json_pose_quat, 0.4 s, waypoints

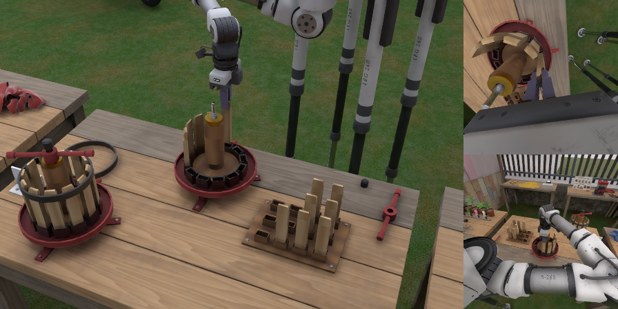R 594 32 232, 0 0 -100, -87 -49 0, 8. Base. Camera 1329 1016 1016, -48 -62 -62, -79 61 -1
{"arm": {"position": [0.594, 0.032, 0.232], "rotation": [0.002, 0.862, -0.507, 0.001], "gripper": 0.008}, "base": [0.000, 0.000, 0.000]}

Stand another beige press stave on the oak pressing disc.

{"arm": {"position": [0.595, 0.031, 0.209], "rotation": [0.001, 0.863, -0.505, 0.000], "gripper": 0.000}}
